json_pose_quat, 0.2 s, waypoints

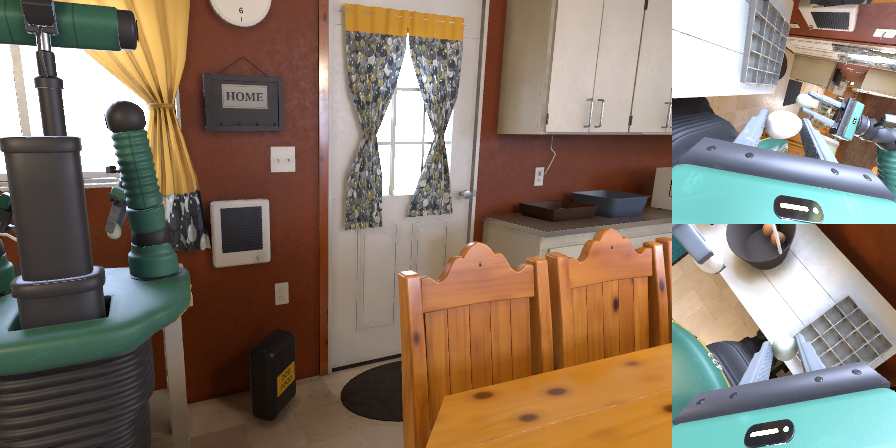R 380 -82 991, 17 37 -91, 91 -42 0, 39. L 371 100 1006, 0 -88 -47, 1 -47 88, 54. Base. Camera -1234 -171 1307, 90 -39 -20, -40 -92 0
{"right": {"position": [0.380, -0.082, 0.991], "rotation": [0.111, -0.826, -0.525, -0.175], "gripper": 0.039}, "left": {"position": [0.371, 0.100, 1.006], "rotation": [0.516, 0.856, 0.003, -0.001], "gripper": 0.054}, "base": [0.000, 0.000, 0.000]}

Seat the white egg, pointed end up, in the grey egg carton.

{"right": {"position": [0.380, -0.083, 0.991], "rotation": [0.113, -0.825, -0.525, -0.176], "gripper": 0.036}, "left": {"position": [0.371, 0.099, 1.006], "gripper": 0.051}, "base": [0.000, 0.010, 0.001]}
